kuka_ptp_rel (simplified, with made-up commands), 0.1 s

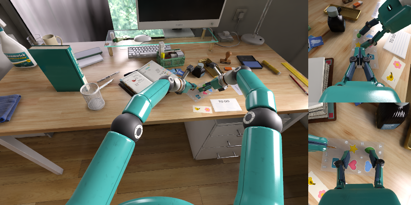R joints 17 62 36 16 56 113, 745 -317 17, 49 38 -79, 62 -79 0, 56. L joints -25 80 36 34 28 117, 715 -239 55, 46 -73 -51, -85 -53 0, 0. Torso joints 468. Camera 137 -2 604, 65 -2 -76, -4 -100 0

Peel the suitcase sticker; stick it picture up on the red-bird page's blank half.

R: GRIP(55.2)
L: GRIP(0.9)
